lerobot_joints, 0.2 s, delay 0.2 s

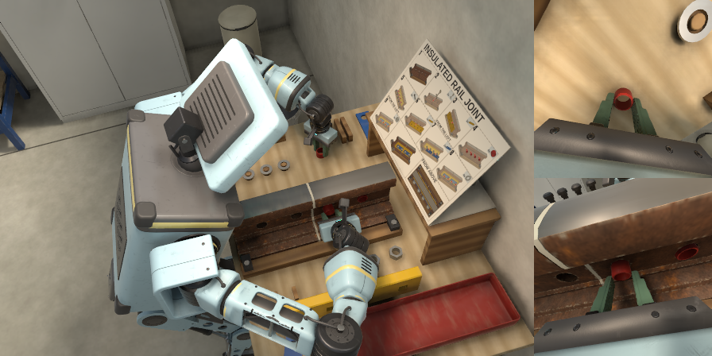R joints 113 45 -108 113 -59 25 -50, 447 -37 101, 1 82 -58, 100 -1 0, 31. L joints 116 48 -108 98 -93 72 -99, 515 278 27, -1 0 -100, -52 86 0, 32. Torso joints 409. Base. Camera 216 -765 1316, 5 61 -79, 96 -24 -12
{"right_j1.pos": 113.4, "right_j2.pos": 45.4, "right_j3.pos": -107.9, "right_j4.pos": 112.9, "right_j5.pos": -58.9, "right_j6.pos": 25.2, "right_j7.pos": -50.4, "right_grip.pos": 29, "left_j1.pos": 116.0, "left_j2.pos": 48.3, "left_j3.pos": -107.9, "left_j4.pos": 97.9, "left_j5.pos": -92.6, "left_j6.pos": 72.4, "left_j7.pos": -99.0, "left_grip.pos": 29, "t1.pos": 409.5, "forward.pos": 0.0, "left.pos": 0.0, "turn_left.pos": 0.0}

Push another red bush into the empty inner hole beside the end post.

{"right_j1.pos": 114.2, "right_j2.pos": 42.9, "right_j3.pos": -109.0, "right_j4.pos": 112.4, "right_j5.pos": -60.2, "right_j6.pos": 23.9, "right_j7.pos": -47.8, "right_grip.pos": 16, "left_j1.pos": 117.8, "left_j2.pos": 51.0, "left_j3.pos": -103.3, "left_j4.pos": 100.0, "left_j5.pos": -86.1, "left_j6.pos": 72.7, "left_j7.pos": -101.2, "left_grip.pos": 16, "t1.pos": 409.4, "forward.pos": 0.0, "left.pos": 0.0, "turn_left.pos": 0.0}
